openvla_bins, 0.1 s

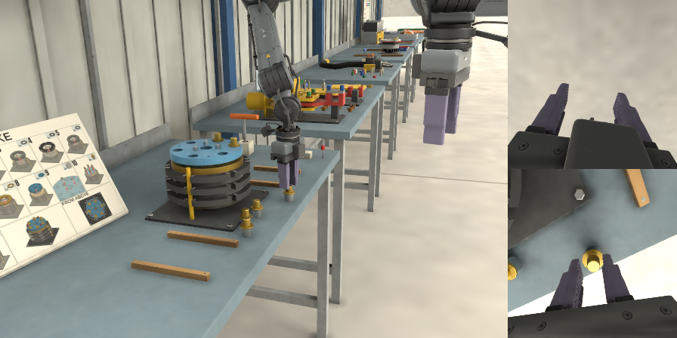R 96 37 1351, 3 95 32, 63 -27 73, 29. L 285 -59 747, 3 95 32, 56 -28 78, 64. Base. Camera 523, -3 -95 -32

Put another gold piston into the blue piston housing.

128 131 130 128 128 128 78 128 128 128 128 128 128 174 128 128 128
